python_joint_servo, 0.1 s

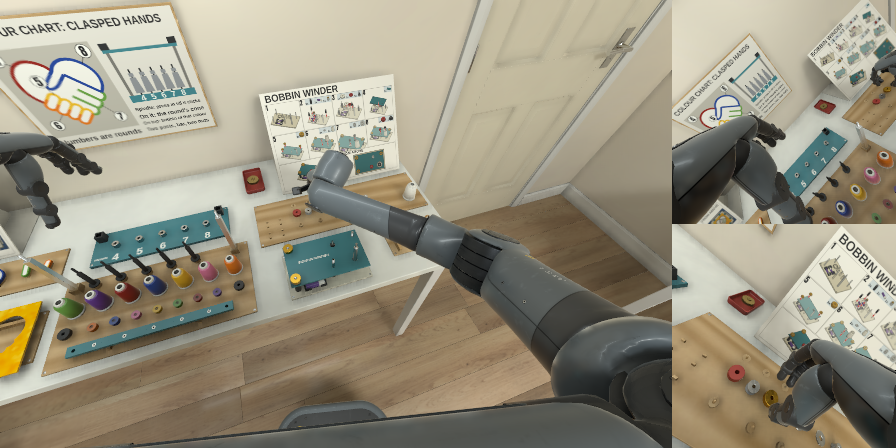R joints 50 19 -58 68 26 -56 48, 688 -2 50, 0 0 -100, 97 23 0, 34, tips 16 21 124, 26 72 125, 6 72 125, -13 40 66. L joints 3 58 22 130 59 -96 24, 480 400 324, 0 1 -100, -100 -1 0, 96, tips 17 13 122, 29 -106 123, 6 -107 125, -18 -107 121. Torso joints 703. Base. Head -5 52. Camera 125 -6 645, 61 -5 -79, -9 -100 0
right.servo_j([0.869, 0.338, -1.020, 1.195, 0.446, -0.972, 0.838])
right.gripper.move(0.034)
right.move_thumb(0.016, 0.021, 0.124)
right.move_index(0.026, 0.072, 0.125)
right.move_middle(0.006, 0.072, 0.125)
right.move_ring(-0.013, 0.040, 0.066)
left.servo_j([0.047, 1.005, 0.390, 2.276, 1.024, -1.668, 0.415])
left.gripper.move(0.096)
left.move_thumb(0.017, 0.013, 0.122)
left.move_index(0.029, -0.106, 0.123)
left.move_middle(0.006, -0.107, 0.125)
left.move_ring(-0.018, -0.107, 0.121)
torso.move(0.703)
base.move(0.000, 0.000, 0.000)
head.move(-0.086, 0.906)

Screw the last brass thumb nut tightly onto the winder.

right.servo_j([0.866, 0.330, -1.024, 1.180, 0.439, -0.962, 0.844])
right.move_thumb(0.016, 0.022, 0.124)
head.move(-0.088, 0.905)
